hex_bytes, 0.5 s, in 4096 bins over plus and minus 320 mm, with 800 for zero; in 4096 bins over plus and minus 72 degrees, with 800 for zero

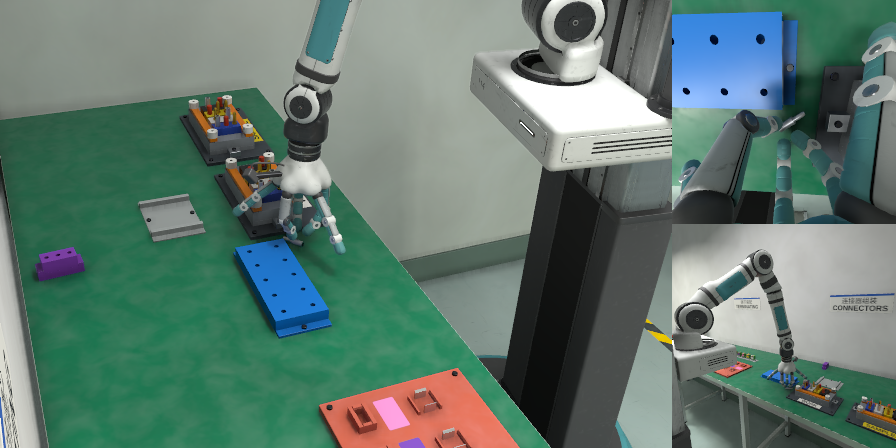R -41 848 1324, -6 99 -9, 52 11 85, 18, tips 0 -17 146, 113 -37 129, 10 13 146, -10 14 146, -113 -37 129. Base. Camera 884, 2 53 85, 100 -3 0

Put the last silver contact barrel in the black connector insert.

80281D8417FE7FE7E6E2E800800800800800800800800800800800800800800800800800800
